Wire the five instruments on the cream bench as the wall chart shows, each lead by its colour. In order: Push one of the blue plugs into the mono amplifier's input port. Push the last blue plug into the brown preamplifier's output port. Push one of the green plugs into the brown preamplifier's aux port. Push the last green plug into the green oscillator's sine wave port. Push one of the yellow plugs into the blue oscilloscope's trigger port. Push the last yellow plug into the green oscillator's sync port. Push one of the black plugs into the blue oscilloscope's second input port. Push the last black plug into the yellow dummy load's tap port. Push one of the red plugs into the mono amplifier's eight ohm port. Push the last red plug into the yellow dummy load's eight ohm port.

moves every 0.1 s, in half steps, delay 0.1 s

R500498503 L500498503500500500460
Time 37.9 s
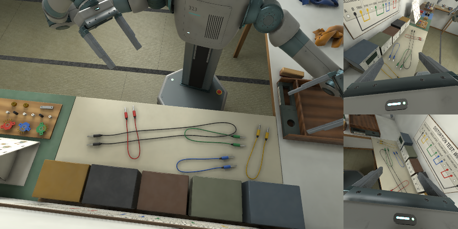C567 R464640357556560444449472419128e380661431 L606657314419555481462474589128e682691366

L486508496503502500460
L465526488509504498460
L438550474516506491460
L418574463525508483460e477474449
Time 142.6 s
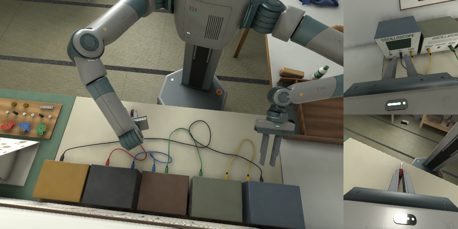C567 R455721345479571567595499531013e431629363 L595705279491557419401500511028e681645351

R476436481494424490500
R468454475495424485500
R461470470496424483500
R458482467497424481500e473472526
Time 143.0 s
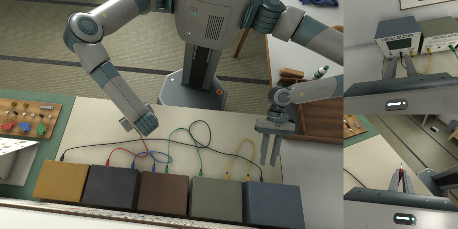C567 R451710341456576548570495571013e431619367 L595705280491557419401500511028e681645351

R458490467497424481500e465476530
R461494468500424482500e461482534
R461496468501424483500e455488537
R461498468505424485500e453494538
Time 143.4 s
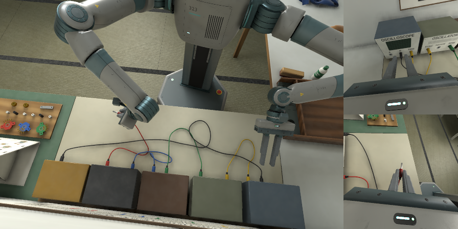C567 R444709334448582524528490596013e423615373 L595705280491557419401500511028e681645351

R458500467505422488500e452494542
R458502467505422490500e450498543
R458502467505422493500e448500547
R457504466502422496500e447500552
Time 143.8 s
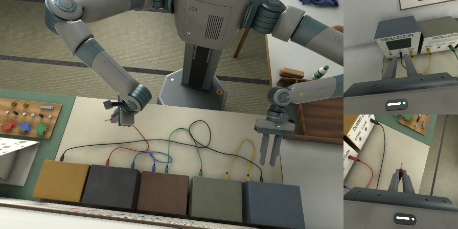C567 R436709328448585501479486597013e414614381 L595705279491557419401500511028e681645351

R456506464500422500500e441510557
R454508463493422504500e424534568
R452512463487424506500e417550578
R447516461478426506500e411558593
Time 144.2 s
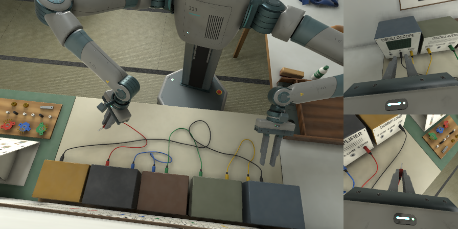C567 R428711321453585476436487576013e402619393 L595705280491557419401500511028e681645351

R446520459474426504500e407576610
R445526452467428502500e412588619
R447530448465430499500
R457530445469440498500
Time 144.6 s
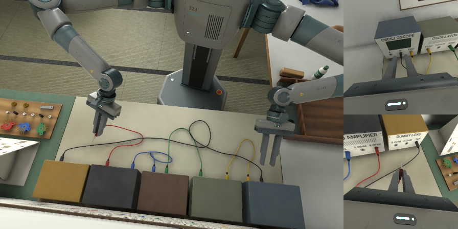C567 R419715312470578444409494541013e387632413 L594705280491557419401500511028e681645351

R470526447478450496500
R483520456486466496500
R491512468493478498500
hold
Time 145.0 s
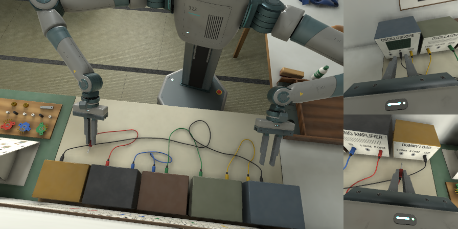C567 R414720303490570429401500513013e383638420 L594705280491557419401500511028e681645351

R498500494
hold
hold
hold
